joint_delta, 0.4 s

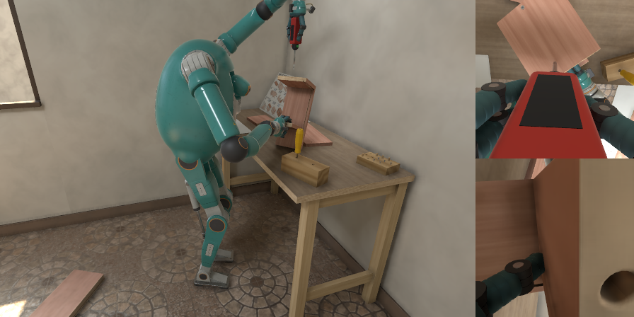R joints 32 41 -60 118 6 -16 36, 381 61 887, 46 87 -20, 9 18 98, 11, tips 0 -14 144, 12 14 146, -12 14 147. L joints 130 56 -77 85 -53 107 -2, 394 105 1284, -1 -3 -100, 40 -92 3, 35, tips 0 25 144, 12 -27 146, -12 -27 146. Torso joints 485. Base. Camera 234 -1325 1325, -6 91 -41, 100 7 1

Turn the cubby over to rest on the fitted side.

R574488497585564217552489t500540470i500463476m500466479 L521495474474515505480485t500456473i500539483m500539483 T502 B500500500
